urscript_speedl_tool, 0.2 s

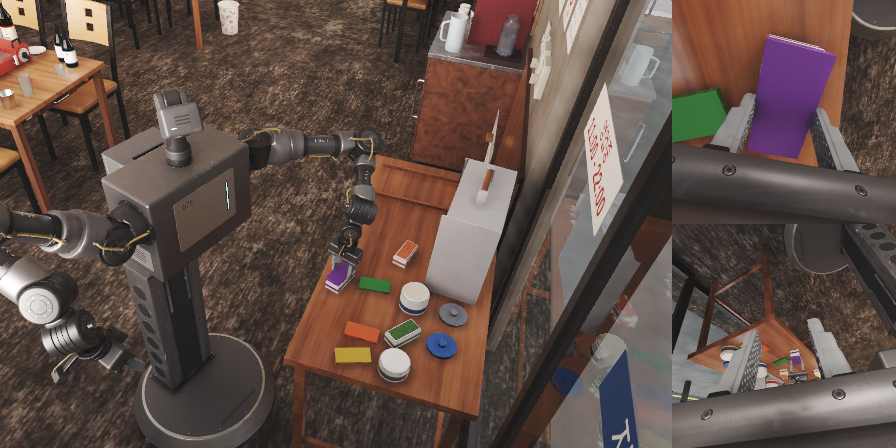R -380 1021 685, 25 90 37, -82 0 57, 46. L 113 1358 1302, -6 100 1, -82 -6 56, 53. Base. Camera 1411, 4 66 75, 100 -7 0

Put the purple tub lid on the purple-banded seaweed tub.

speedl(in_tool([0.000, 0.000, 0.000, 0.00, 0.00, 0.00]), a=5) # right
rq_move(148) # right
speedl(in_tool([-0.001, 0.002, 0.025, 0.20, -0.10, 0.01]), a=5) # left
rq_move(155) # left
set_base([0.000, 0.000, 0.00])
